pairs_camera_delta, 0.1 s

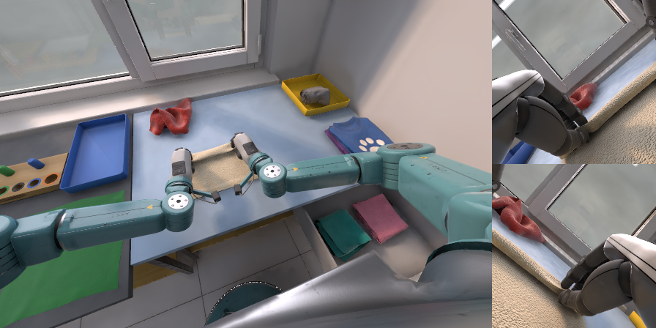R -34 -55 615, -29 -1 96, -31 -95 -10, 2, tips 15 39 124, 22 57 126, 4 56 125. L -186 -10 582, -14 -5 99, 23 97 8, 3, tips 13 -37 124, 21 -54 126, 4 -56 125. Base. Head -20 54. Camera 1203, 0 -58 -81

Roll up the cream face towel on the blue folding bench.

R: position x=+1 y=+2 z=-1 rotation rx=-7.0 ry=+2.4 rz=-1.7 grip=+24 thumb thumb_x=+0 thumb_y=-14 thumb_z=+0 index index_x=-1 index_y=+11 index_z=-1 middle middle_x=+0 middle_y=+11 middle_z=+0 | L: position x=+1 y=+2 z=-1 rotation rx=-7.0 ry=+2.0 rz=-1.5 grip=+24 thumb thumb_x=+2 thumb_y=+11 thumb_z=+1 index index_x=+0 index_y=-17 index_z=+0 middle middle_x=+0 middle_y=-12 middle_z=+0
